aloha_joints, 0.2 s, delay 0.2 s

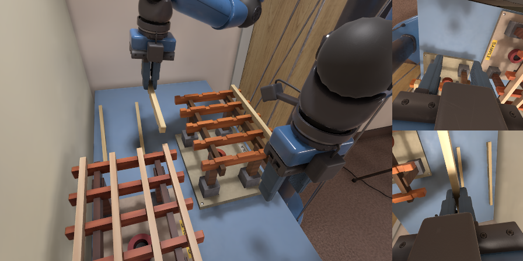R joints -27 7 106 -3 -107 -65, 455 -42 993, 12 0 -99, 99 1 12, 10. L joints 25 -18 131 1 -113 65, 291 311 990, 0 -1 -100, 100 0 0, 50. Torso joints 816. Base. Camera 515 464 1299, -27 -69 -68, -95 30 8
[0.433, -0.308, 2.279, 0.009, -1.971, 1.140, 0.53, -0.463, 0.125, 1.846, -0.058, -1.861, -1.135, 0.11, 0.816, 0.000, 0.000, 0.000]

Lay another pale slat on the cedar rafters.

[0.480, -0.271, 2.226, 0.002, -1.953, 1.089, 0.53, -0.682, 0.097, 1.918, -0.040, -1.970, -0.905, 0.00, 0.816, 0.000, 0.000, 0.000]
